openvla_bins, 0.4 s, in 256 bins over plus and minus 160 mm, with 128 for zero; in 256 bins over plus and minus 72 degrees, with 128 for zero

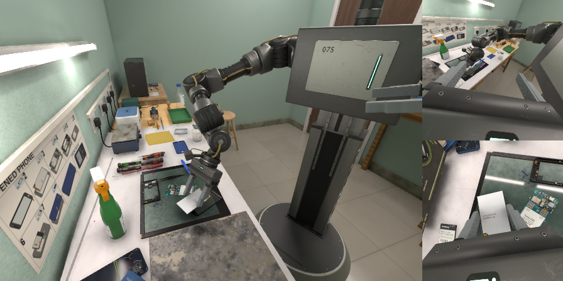R -60 190 640, -40 91 6, -69 -34 64, 60. L 343 -86 396, -72 -7 69, 66 -38 65, 110. Camera 521, 0 -88 -48

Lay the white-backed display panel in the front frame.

164 119 152 126 128 131 133 128 128 128 128 128 128 255
